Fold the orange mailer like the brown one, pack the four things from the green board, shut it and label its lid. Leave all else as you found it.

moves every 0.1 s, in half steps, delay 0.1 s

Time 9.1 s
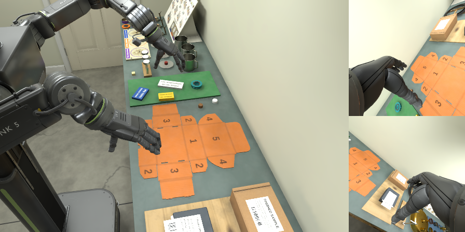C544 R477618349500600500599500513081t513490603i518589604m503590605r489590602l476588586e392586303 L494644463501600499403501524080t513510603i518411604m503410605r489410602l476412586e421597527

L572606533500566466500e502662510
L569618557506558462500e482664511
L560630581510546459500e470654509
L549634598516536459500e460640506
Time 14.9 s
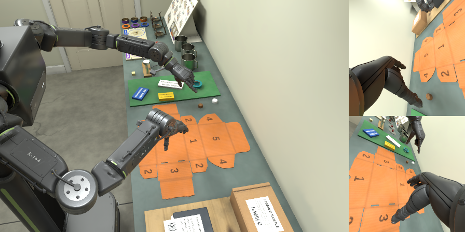C544 R496687416500600500546500589081t513491604i518589604m503590605r490588602l476587586e440646336 L513686489539592508434522572059t513510603i513414605m505464562r492466558l482467551e412647530

R493518526500494500500t500503501i500497501m500499500r500497500l500498501 L500516494t500496501r500500499
R493520528500492500500t500510501i500495501m500498500r500495500l500496502 L502518494t500494502i500507501r500500499
R493520530500492500500t500503500i500496500m500497500r500497500l500501500 L500518492t500499500i500499500
R493518528500492498500t500503500i500497500m500495500r500495500l500497501 L500518492t500497499i500502498
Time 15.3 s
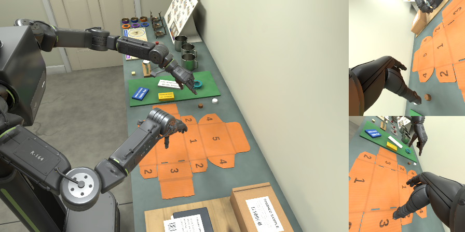C544 R496690420499600500543500590073t513499606i518583606m503587605r490584602l476583588e441648339 L513689488539592508434522571049t513504605i513420606m505464562r492466556l482467550e412648529

R493520528500494498500t500499499i500498499m500495500r500496500l501500500 L500518494i500500496
R493520528500494500500t500502500i500496500m500495500r500495500l500496502 L500518494i500502496
R495524530500494500500i500496500m500495500r500496500l500495502 L500518494t500497495i500503494
R495530532500492500500t500503500i500495500m500495500r500495500l500494503 L502518492t500496494i500504494
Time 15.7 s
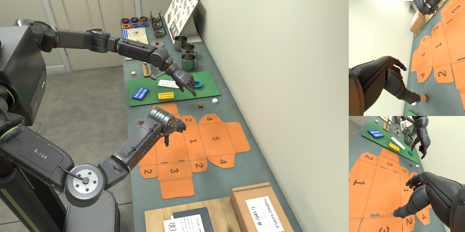C544 R495694424500600500540500592067t513500605i518579605m503580605r490579602l477582589e442649343 L514692487539592508434522572047t513502604i513421603m505464562r492466555l482467550e413649528

R494544534500492500500i500496500m500495500r500496500l500495502 L502518492t500496494i500504495
R494564534i500496500m500495500r500497500 L500518492t500495494i500504494
R493592530500496498500t500503500i500498500 L500518494t500495494
R493604526i500498500m500499500 L500520494t500491499i500507499m500500499r500500499l501500499
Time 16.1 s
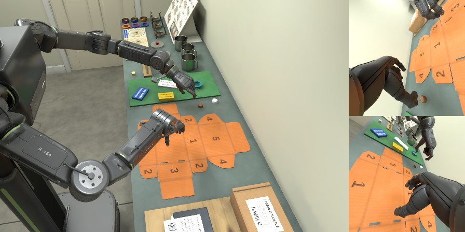C544 R495701430499600500536501593058t513503605i518574605m503574605r490574602l476576591e442652348 L514695486539592508434522572037t513496597i513428595m505464562r492466555l482467550e413650526

R493582516t500513500i500493500m500497500 L500520492t499500499i499500499m500499500r500501500l501500500
Rt500501500i501500500m500499500 L500522492t500497496i500504497m500500501
Ri500502500 L500524492t500499495i500502497m500500501r500500501l500500501
Rm500501500 L500526492t500497496
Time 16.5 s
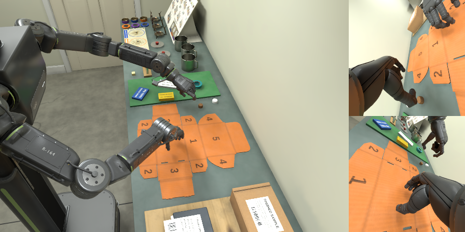C544 R494713432500600499535500594049t513509605i518571606m503572605r490574602l476576591e441658353 L514699485539592508434522572031t513491593i513432592m505463562r492467555l482468550e414652525

L502528492t500496499i500504500
L502534492t501495500i501505500
L502546492t501495500i501505500
L500560494498500500500
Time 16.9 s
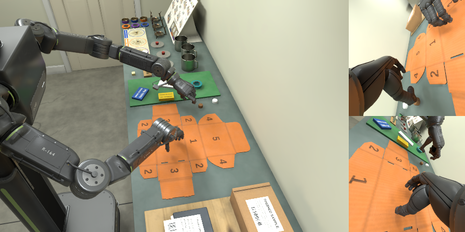C544 R494713432500600500535500594055t513506605i518573606m503573605r490574602l476576591e441658353 L515704484539592508434522572024t513486591i514437592m505464563r492466556l482467550e414654523

L500580494t500497500i500502500
L498588494
L496568496
L496538498t500501499i501503499r500500499
